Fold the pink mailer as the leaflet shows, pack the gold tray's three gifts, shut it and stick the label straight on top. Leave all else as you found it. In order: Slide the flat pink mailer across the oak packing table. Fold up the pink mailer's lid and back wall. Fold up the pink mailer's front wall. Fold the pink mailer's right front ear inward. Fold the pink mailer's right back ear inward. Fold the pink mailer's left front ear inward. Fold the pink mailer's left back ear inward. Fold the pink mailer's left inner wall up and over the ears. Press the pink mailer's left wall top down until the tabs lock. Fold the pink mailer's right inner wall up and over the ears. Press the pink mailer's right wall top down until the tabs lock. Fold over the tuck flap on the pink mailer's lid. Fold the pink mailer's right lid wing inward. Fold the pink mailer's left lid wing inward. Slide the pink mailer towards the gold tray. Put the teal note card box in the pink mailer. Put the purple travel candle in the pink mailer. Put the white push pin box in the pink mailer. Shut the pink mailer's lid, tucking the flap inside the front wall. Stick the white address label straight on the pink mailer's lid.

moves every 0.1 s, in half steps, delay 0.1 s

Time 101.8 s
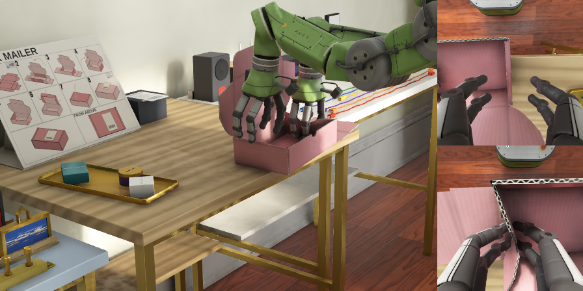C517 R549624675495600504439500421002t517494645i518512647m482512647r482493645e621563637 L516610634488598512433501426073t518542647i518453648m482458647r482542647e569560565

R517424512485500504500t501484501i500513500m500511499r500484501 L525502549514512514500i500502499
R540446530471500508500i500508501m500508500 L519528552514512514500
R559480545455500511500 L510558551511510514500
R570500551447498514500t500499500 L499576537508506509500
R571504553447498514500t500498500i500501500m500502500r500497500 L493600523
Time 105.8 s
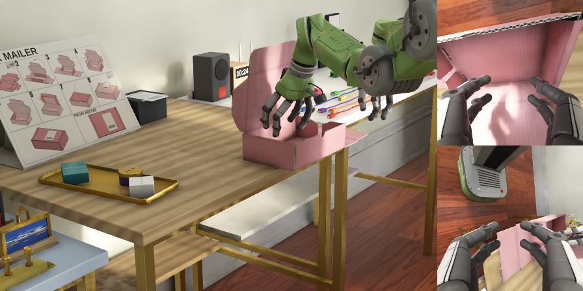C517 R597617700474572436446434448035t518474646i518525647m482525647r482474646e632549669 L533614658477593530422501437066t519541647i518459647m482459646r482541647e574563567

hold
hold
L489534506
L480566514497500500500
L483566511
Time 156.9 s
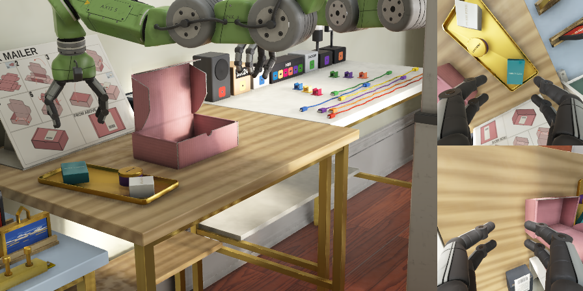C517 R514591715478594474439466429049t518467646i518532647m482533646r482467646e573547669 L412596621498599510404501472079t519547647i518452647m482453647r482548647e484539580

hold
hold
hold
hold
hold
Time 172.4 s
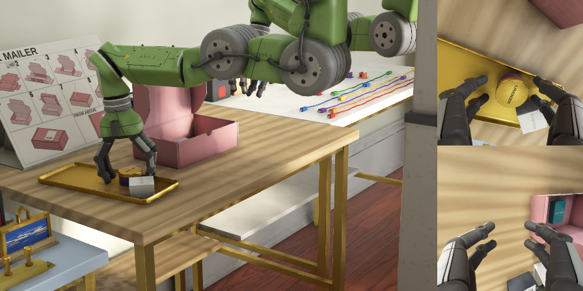C517 R512604715478594474439466429049t518467646i518532647m482533646r482467646e571560670 L442628614510599498598490484077t519546647i518454647m482454647r482546647e501554575

Li500505500
Lt500495500i500505500m500505500r500495500
Lt500495500i500505500m500505500r500495500
Lt500495500i500505500m500505500r500495500
Lt500495500i500505500m500505500r500495500
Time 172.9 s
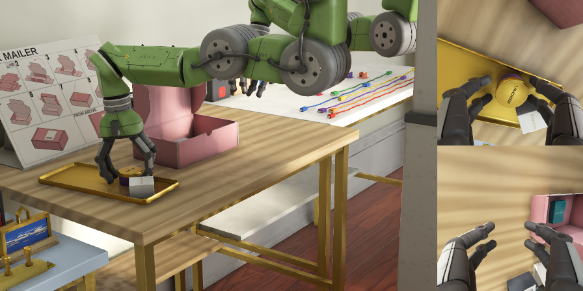C517 R512604715478594474439466429049t518467646i518532647m482533646r482467646e571560670 L442628614510599498598490484062t519539647i518461647m482461647r482539647e501554575

Lt500495500i500505500m500505500r500495500
Lt500495500i500505500m500505500r500495500
Lt500495500i500505500m500505500r500495500
Lt500495500i500505500m500505500r500495500
Lt500495500i500505500m500505500r500495500
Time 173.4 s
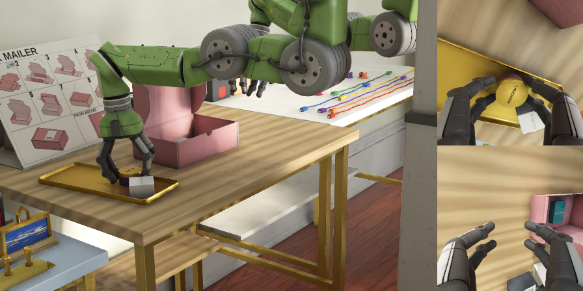C517 R512604715478594474439466429049t518467646i518532647m482533646r482467646e571560670 L442628614510599498598490484047t519531647i518468647m482467647r482532647e501554575

Lt500494500i500505500m500505500r500495500
Lt500494500i500505500m500505500r500495500
Lt500494500i500505500m500501500r500495500
Lt500498499i500502499m500502499r500498499
Lt500495498i500507498m500508498r500493498
Lt500493498i500511497m500513497r500489497
Lt500493498
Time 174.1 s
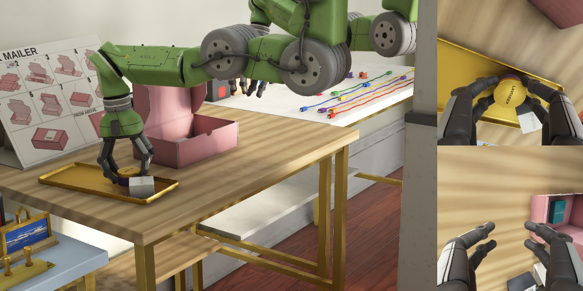C517 R512604715478594474439466429049t518467646i518532647m482533646r482467646e571560670 L442628614510599498598490484036t519525647i518473646m482471647r482527646e501554575

hold
L502496499
L502484499
L502468499
L502442499
L502420499
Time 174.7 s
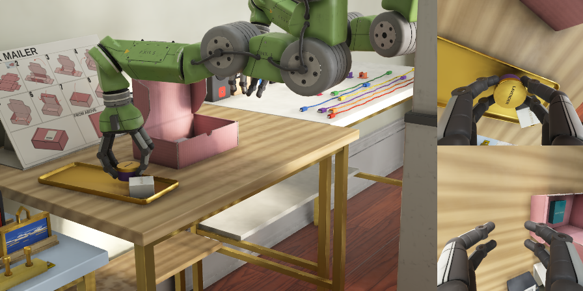C517 R512604715478594474439466429049t518467646i518532647m482533646r482467646e571560670 L442623614510599498598490484034t519524646i518474646m482472647r482526646e502553575

L502418499
L502428499
L502450499
L500472497
L500488497
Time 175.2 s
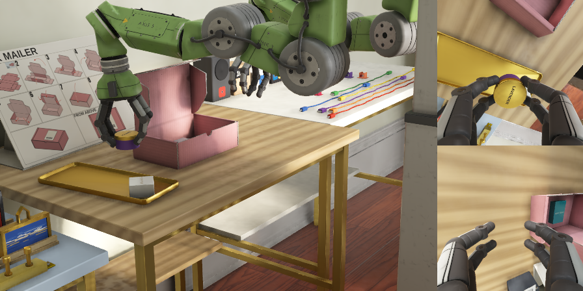C517 R512604715478594474439466429049t518467646i518532647m482533646r482467646e571560670 L442606614510599499598490484034t519524646i518474646m482472647r482526646e502544574

hold
hold
Le491552505
hold
L503498500
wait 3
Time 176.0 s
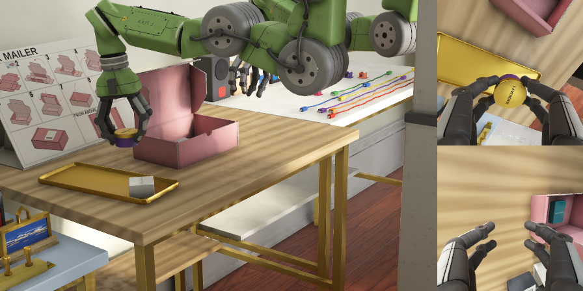C517 R512604715478594474439466429049t518467646i518532647m482533646r482467646e571560670 L442605614510599498598490484034t519524646i518474646m482472647r482526646e502543575

L504498499503524500500
L506498501505548503500
L507498502507558505500
L505496503507558505500
L505496503505558503500
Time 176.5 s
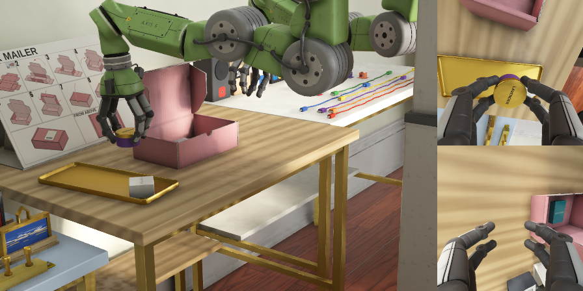C517 R512604715478594474439466429049t518467646i518532647m482533646r482467646e571560670 L443605615507600499585494447034t519524646i518474646m482472647r482526646e504546574

L505498503505558503500
L505498503505558503500
L506498501504558505500
L506496501504558505500
L507498502504556505500
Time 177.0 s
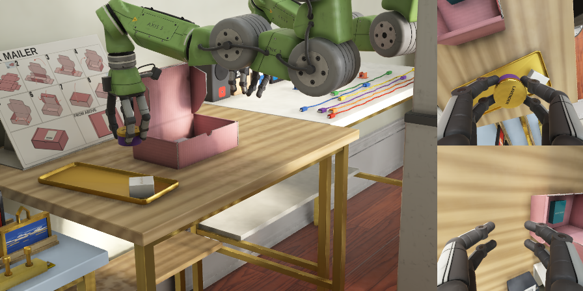C517 R512604715478594474439466429049t518467646i518532647m482533646r482467646e571560670 L444605616504600500550499413034t519524646i518474646m482472647r482526646e506549573

L508498504504558505500
L508498504502558506500
L507496502502558506500
L507498502501558504500
L508498504501558504500
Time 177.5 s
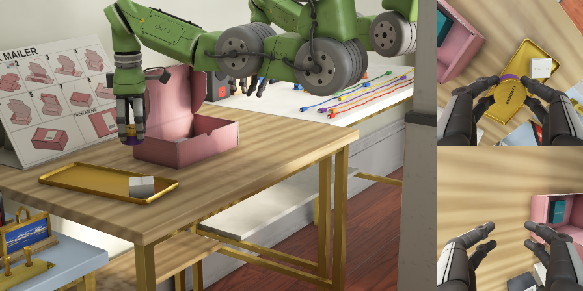C517 R512604715478594474439466429049t518467646i518532647m482533646r482467646e571560670 L446605618499600502493502400034t519524646i518474646m482472647r482526646e509554572

L509498505501558504500
L511498504501558504500
L511496504499558506500
L512496506499556506500
L512498506498558504500
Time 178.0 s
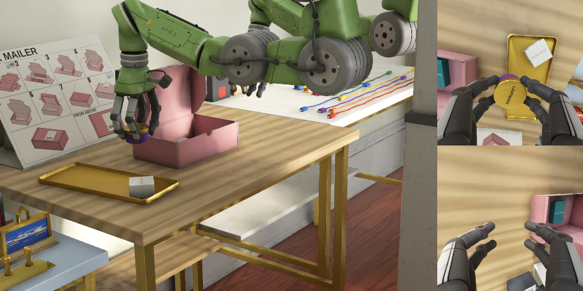C517 R512604715478594474439466429049t518467646i518532647m482533646r482467646e571560670 L448604619496600503447501415034t519524646i518474646m482472647r482526646e511557572

L512500506498558504500
L513498507498558504500
L515498506498558504500
L515498506498558504500
L515498506498558504500
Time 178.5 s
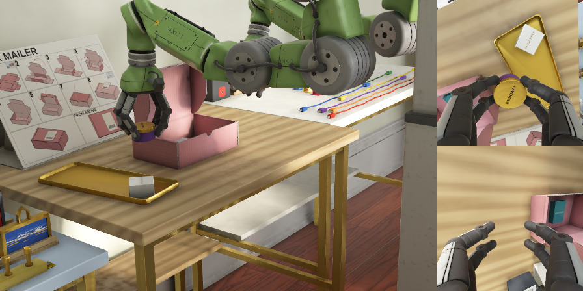C517 R512604715478594474439466429049t518467646i518532647m482533646r482467646e571560670 L451604621495600504411497455034t519524646i518474646m482472647r482526646e513560572

L516498507498558504500
L518500509498558504500
L518498509498556504500
L517498512498556504500
L520498515498558504500
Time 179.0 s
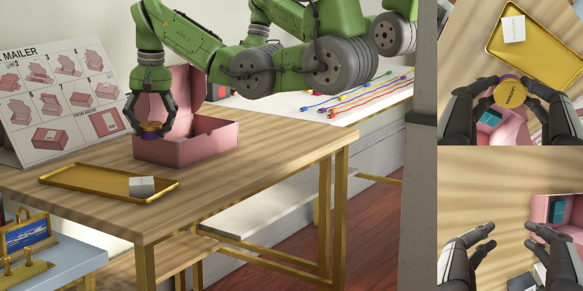C517 R512604715478594474439466429049t518467646i518532647m482533646r482467646e571560670 L455604624493600505401493507034t519524646i518474646m482472647r482526646e515563572

L522498518497558505500
L526500523497558505500
L533500538498554504500
L540502555498548504500
L548502575498530501500
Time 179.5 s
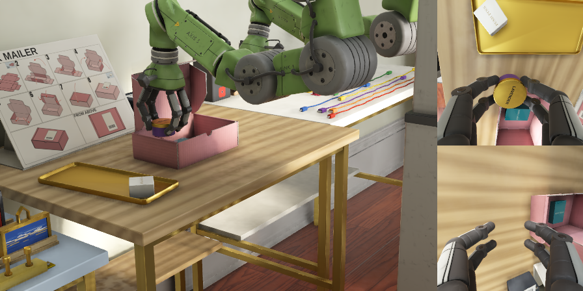C517 R513604715478594474439466429049t518467646i518532647m482533646r482467646e571560670 L462605632492599506418490556034t519524646i518474646m482472647r482526646e517566574

L548504587
L525510585
L498520574
L474530554
L463538537
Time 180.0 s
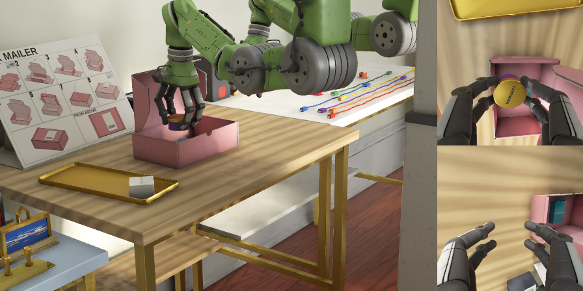C517 R513604715478594474439466429049t518467646i518532647m482533646r482467646e571560670 L468608653493600506423491564034t519524646i518474646m482472647r482526646e515565586

L465550523
L477558513
L488558504
L496552498503500503500t499495499i501507498m501509498r501493498
L499542496t500498500i500503500m500503500r500497500
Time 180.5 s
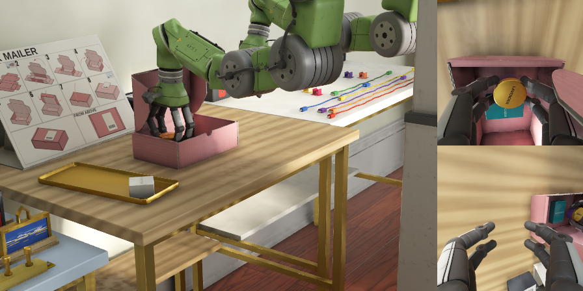C517 R512604715478594474439466429049t518467646i518532647m482533646r482467646e571560670 L462622659493600506423491564034t519524646i518474646m482472647r482526646e510567592

L501530494t500501500i500499500m500499500r500501500
L500514497t500501500i500499500m500499500r500501500
Lt500502500i500498500m500498500r500502500e495536507
L500498497t500502500i500498500m500498500r500502500
Lt500507500i500494500m500494500r500506500
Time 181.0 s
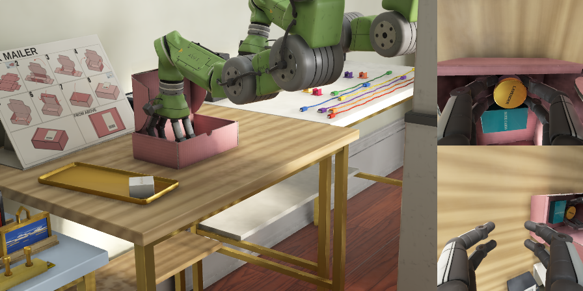C517 R513604715478594474439466429049t518467646i518532647m482533646r482467646e571560670 L462628659492599507424489564039t519527647i518471647m482470647r482529647e511571591

Lt500509500i500493500m500493500r500507500
Lt500507500m500496500r500505500
Li500497500e493534508
Le493534508
Le493534508
Le493534508
Le493534508
Le493534508
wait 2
L502472499
